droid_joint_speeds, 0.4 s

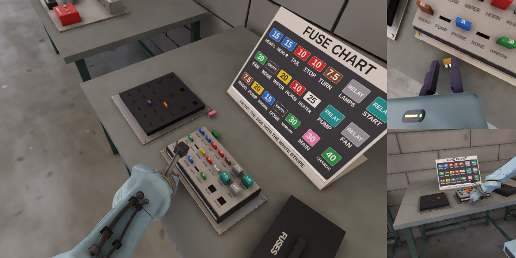R joints -67 6 -19 127 -50 10 -124, 389 337 22, 54 40 -74, 58 -81 -1, 24. Torso joints 313. Base. Camera 253 67 585, 37 51 -78, 82 -57 2

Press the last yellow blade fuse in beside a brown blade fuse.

[-0.22, 0.08, -0.25, 0.05, -0.32, -0.13, 0.42, 0.71, 0.000, 0.000, 0.000, 0.000]
